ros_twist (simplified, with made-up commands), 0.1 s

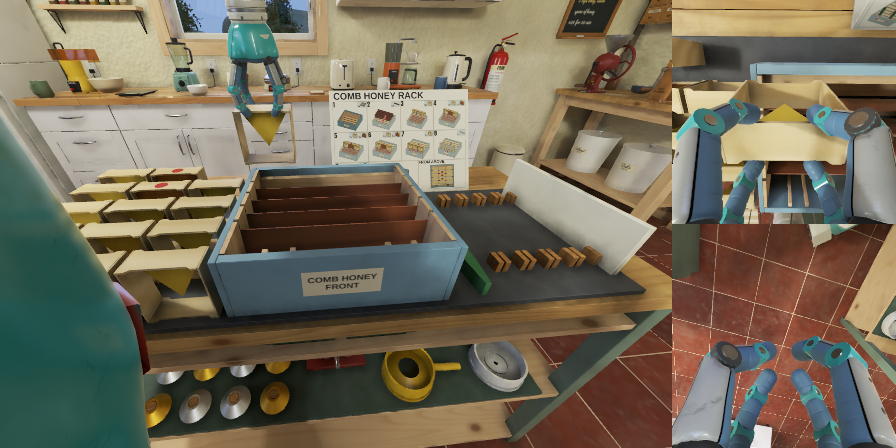R 316 -424 213, 2 -2 -100, 92 38 1, 22, tips 0 -18 123, 18 0 123, 0 18 123, -18 0 123. L 405 540 272, 6 8 -99, 99 11 7, 55, tips 0 34 123, 34 0 123, 0 -34 123, -35 0 123. Base. Head 46 34. Camera 138 63 358, 58 59 -56, 72 -70 0

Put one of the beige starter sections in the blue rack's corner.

right_twist: {linear: {x: 0.000, y: 0.000, z: 0.000}, angular: {x: 0.00, y: 0.00, z: 0.00}}
right_gripper: {position: 0.022}
right_thumb: {thumb_x: 0.000, thumb_y: 0.000, thumb_z: 0.000}
right_index: {index_x: 0.000, index_y: 0.000, index_z: 0.000}
right_middle: {middle_x: 0.000, middle_y: 0.000, middle_z: 0.000}
right_ring: {ring_x: 0.000, ring_y: 0.000, ring_z: 0.000}
left_twist: {linear: {x: 0.012, y: -0.037, z: -0.054}, angular: {x: 0.00, y: 0.00, z: 0.00}}
left_gripper: {position: 0.040}
left_thumb: {thumb_x: 0.000, thumb_y: 0.000, thumb_z: 0.000}
left_index: {index_x: 0.000, index_y: 0.000, index_z: 0.000}
left_middle: {middle_x: 0.000, middle_y: 0.000, middle_z: 0.000}
left_ring: {ring_x: 0.000, ring_y: 0.000, ring_z: 0.000}
cmd_vel: {linear: {x: 0.000, y: 0.000}, angular: {z: 0.00}}
head: {pan: 0.00, tilt: 0.00}
